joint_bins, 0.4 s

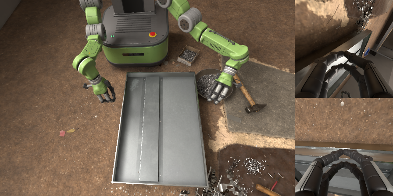R joints -5 7 28 76 148 125 -35, 557 -101 177, 15 22 -96, -99 2 -15, 0, tips 18 -7 146, 18 5 146, -18 6 147, -18 -6 147. L joints 48 10 39 38 82 -97 143, 565 444 172, 66 -44 -61, 68 -1 74, 0, tips 18 6 147, 18 -6 147, -18 -6 147, -18 6 147. Torso joints 43. Camera 994 170 951, -49 -8 -87, -3 100 -7

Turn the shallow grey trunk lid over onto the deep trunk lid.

128 128 129 129 126 131 127 0 128 128 128 128 129 128 128 128 128 128 128 128 128 128 127 132 129 125 131 0 128 129 128 128 128 128 128 128 128 128 128 128 107
